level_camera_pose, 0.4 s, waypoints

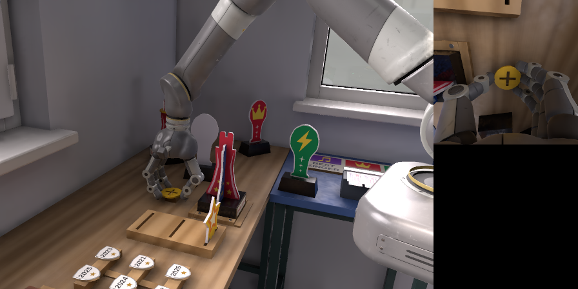R -93 444 920, -5 100 1, -95 -5 31, 52, tips 0 -34 175, 30 28 176, 0 41 179, -30 28 177. Camera 473, 2 32 95, 100 -5 0
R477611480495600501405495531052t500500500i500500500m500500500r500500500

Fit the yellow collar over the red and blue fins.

R478603479495600501405495531037t500514496i500498500m500480496r500497499
